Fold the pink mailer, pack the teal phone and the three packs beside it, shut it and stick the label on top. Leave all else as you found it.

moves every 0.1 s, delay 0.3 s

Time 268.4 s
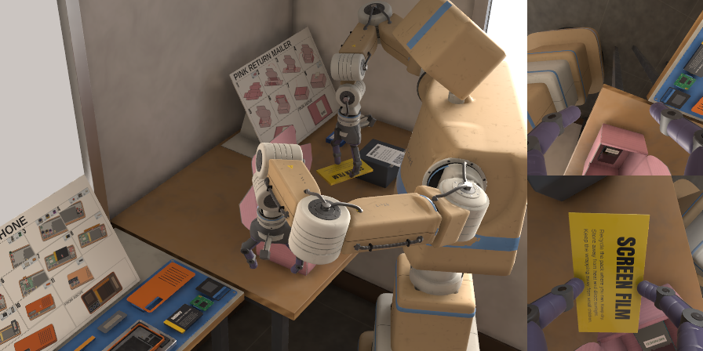C535 R553805696501600500551500414054t500460646i500531646e571715741 L504780568503598517401500517071t500544646i500456646e523707509

R469498452499482501500
R471498454499486500500
R473498456499492500500e477493454
R478501465500497501500e483492460
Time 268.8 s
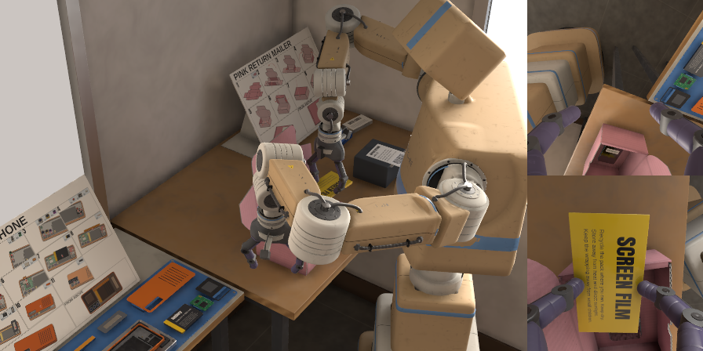C535 R539804676501600500575500433054t500460646i500531646e549711721 L504780568503598517401500517071t500544646i500456646e523707509

R487507480e490501476
R496510493499500501500
R500505499
hold
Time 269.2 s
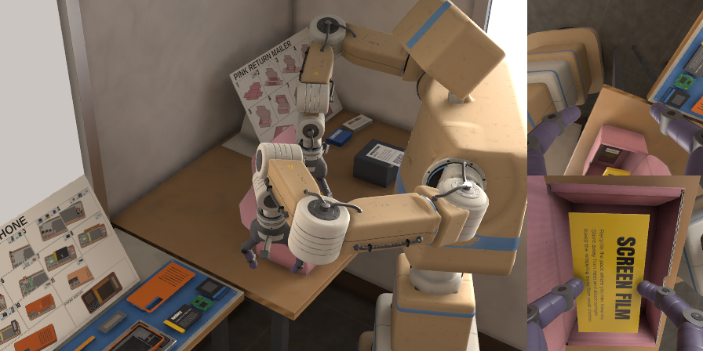C535 R526804657501600501583499444054t500460646i500531646e538709702 L504780568503598517401500517071t500544646i500456646e523707508

hold
hold
hold
hold
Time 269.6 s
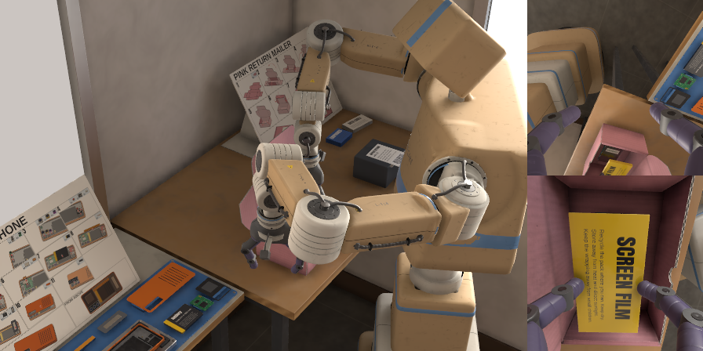C535 R525807655501600500583499445054t500460646i500531646e537711699 L504780568503598517401500517071t500544646i500456646e523707508

R502499502
hold
hold
hold
R503513500
